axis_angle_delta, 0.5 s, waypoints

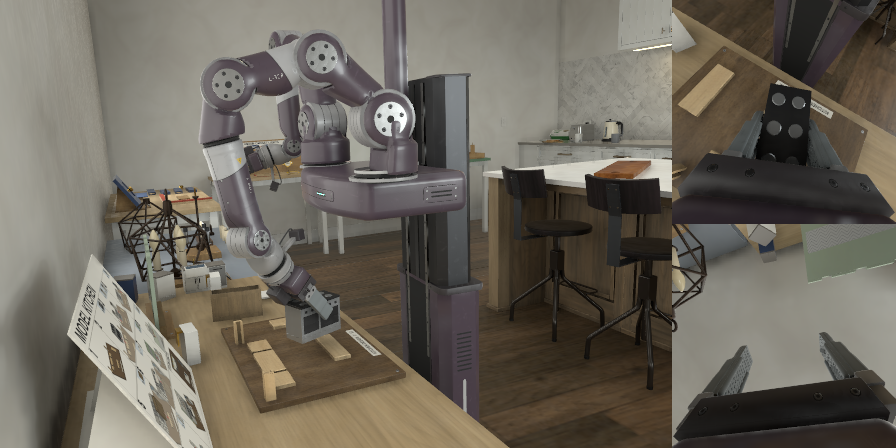R 309 -412 1151, 95 -12 -29, 12 99 -2, 94. L 192 108 906, -59 -28 -76, -43 90 0, 56. Base. Camera 455 1120 1276, -30 -94 -19, -95 31 -5

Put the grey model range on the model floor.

right position: -0.3 -0.2 0.0; rotation: 0.79 -0.62 0.00 0.2
left position: -0.1 -0.2 0.1; rotation: 1.00 -0.01 0.03 0.4; gripper: 4.6
base: 1.8 2.8 3.2
